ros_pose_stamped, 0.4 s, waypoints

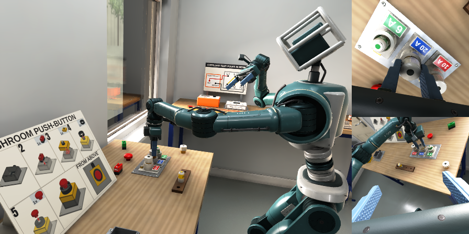R 350 -88 357, 39 73 -56, 71 -63 -32, 110. L 599 228 64, 0 0 -100, -63 78 0, 32. Base. Camera 49 1149 506, 43 -87 -25, -89 -45 6
right_pose: {position: {x: 0.3499, y: -0.0877, z: 0.3567}, orientation: {x: -0.831, y: -0.295, z: -0.350, w: 0.315}}
right_gripper: {position: 0.1100}
left_pose: {position: {x: 0.5994, y: 0.2278, z: 0.0639}, orientation: {x: 0.333, y: -0.943, z: 0.000, w: 0.001}}
left_gripper: {position: 0.0324}
base: {forward: 0.0000, left: 0.0000, turn_left: 0.000}

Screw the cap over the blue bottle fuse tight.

right_pose: {position: {x: 0.3500, y: -0.0878, z: 0.3566}, orientation: {x: -0.831, y: -0.295, z: -0.349, w: 0.315}}
left_pose: {position: {x: 0.6005, y: 0.2272, z: 0.0648}, orientation: {x: 0.027, y: -1.000, z: 0.000, w: 0.000}}
left_gripper: {position: 0.0226}
base: {forward: -0.0001, left: 0.0000, turn_left: 0.000}
